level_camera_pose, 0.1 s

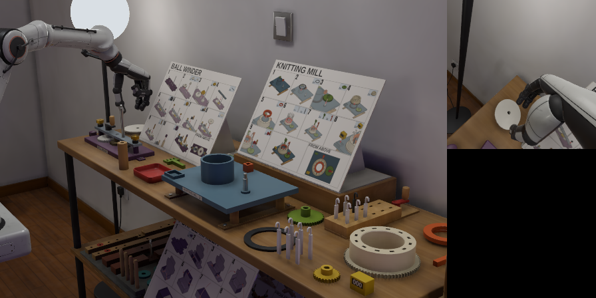R -346 537 2276, 0 100 -1, 70 0 71, 54, tips 21 27 177, 34 101 178, 9 103 178, -14 57 94, -30 55 85. Base. Camera 638, -1 30 96, 100 2 0
R413634819500600499570500571054t500500500i500500500m500500500r500500500l500500500 B500500500

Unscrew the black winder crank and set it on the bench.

R408633811500600499569500572040t500510500i500495500m500495500l500501500
